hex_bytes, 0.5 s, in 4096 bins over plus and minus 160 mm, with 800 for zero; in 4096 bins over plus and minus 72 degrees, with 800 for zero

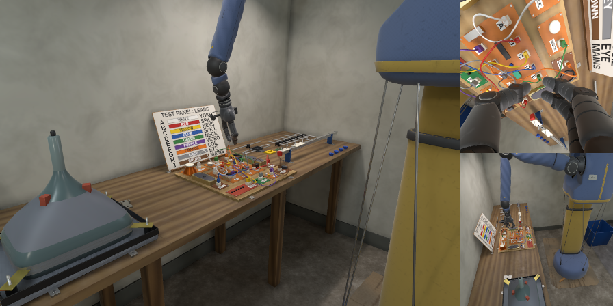R 17 345 1377, 21 95 21, -29 -15 95, 20, tips 0 -22 176, 15 21 178, -15 20 178. Base. Camera 1232, 0 29 96, 100 0 0

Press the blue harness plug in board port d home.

88577F9E17B77EC706DEC800800800800800800800800800800800800
